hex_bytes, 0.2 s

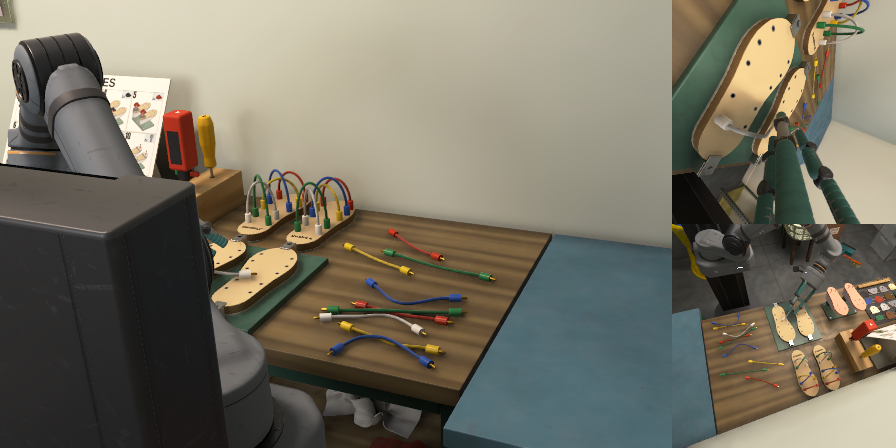R -228 520 1157, 77 63 6, 29 -44 85, 36. Base. Camera 598, -2 39 92, 100 6 0

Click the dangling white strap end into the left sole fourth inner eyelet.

7D280D8357D57D2749B7F800800800
